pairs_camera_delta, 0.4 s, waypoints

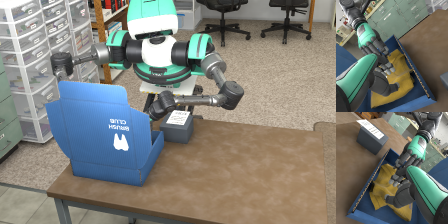R -227 87 1603, 18 87 46, 94 -1 -35, 31, tips 15 24 124, 21 70 125, 4 70 126, -12 70 122, -27 72 110. L -111 100 1570, -7 85 51, 96 20 -20, 30, tips 15 -24 124, 21 -69 125, 4 -70 125, -12 -70 122, -27 -72 109. Base. Camera 926, -5 -87 -49

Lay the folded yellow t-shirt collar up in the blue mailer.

R: position x=-3 y=-18 z=-19 rotation rx=-0.3 ry=+3.0 rz=+0.7 grip=-1 thumb thumb_x=+0 thumb_y=+0 thumb_z=+0 index index_x=+0 index_y=+0 index_z=+0 middle middle_x=+0 middle_y=+1 middle_z=+0 ring ring_x=-1 ring_y=+0 ring_z=+0 little little_x=+0 little_y=+0 little_z=+0 | L: position x=+2 y=-18 z=-20 rotation rx=+0.4 ry=-2.9 rz=-0.8 grip=-1 thumb thumb_x=+0 thumb_y=+0 thumb_z=+0 index index_x=+0 index_y=+0 index_z=+0 middle middle_x=+0 middle_y=+0 middle_z=+0 ring ring_x=+0 ring_y=+0 ring_z=+0 little little_x=-1 little_y=+0 little_z=+1 | base forward=+0 left=+0 turn_left=+0.0
